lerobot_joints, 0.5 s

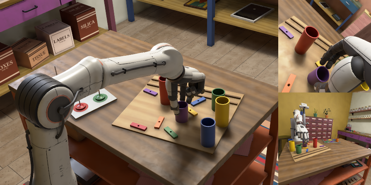R joints 8 1 109 2 41 -32, 622 -33 77, 0 0 -100, 100 9 0, 53, tips 21 29 177, 34 103 178, 9 103 178, -14 57 94, -30 56 84. Torso joints 351. Base. Camera -312 -599 902, 64 51 -57, 57 -82 -10
{"j1.pos": 7.6, "j2.pos": 0.5, "j3.pos": 108.9, "j4.pos": 1.9, "j5.pos": 40.9, "j6.pos": -31.6, "grip.pos": 39, "thumb_x.pos": 21.0, "thumb_y.pos": 28.7, "thumb_z.pos": 176.5, "index_x.pos": 33.7, "index_y.pos": 103.4, "index_z.pos": 178.1, "middle_x.pos": 8.6, "middle_y.pos": 103.4, "middle_z.pos": 177.6, "ring_x.pos": -13.9, "ring_y.pos": 56.7, "ring_z.pos": 93.8, "little_x.pos": -30.0, "little_y.pos": 55.6, "little_z.pos": 84.3, "t1.pos": 350.7, "forward.pos": 0.0, "left.pos": 0.0, "turn_left.pos": 0.0}

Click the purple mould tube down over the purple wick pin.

{"j1.pos": 7.6, "j2.pos": 0.7, "j3.pos": 110.0, "j4.pos": 2.8, "j5.pos": 39.4, "j6.pos": -31.7, "grip.pos": 34, "thumb_x.pos": 21.0, "thumb_y.pos": 33.7, "thumb_z.pos": 176.5, "index_x.pos": 33.7, "index_y.pos": 98.4, "index_z.pos": 178.1, "middle_x.pos": 8.6, "middle_y.pos": 99.4, "middle_z.pos": 177.6, "ring_x.pos": -14.0, "ring_y.pos": 56.7, "ring_z.pos": 93.7, "little_x.pos": -30.5, "little_y.pos": 55.4, "little_z.pos": 84.6, "t1.pos": 350.8, "forward.pos": -0.1, "left.pos": 0.1, "turn_left.pos": 0.0}
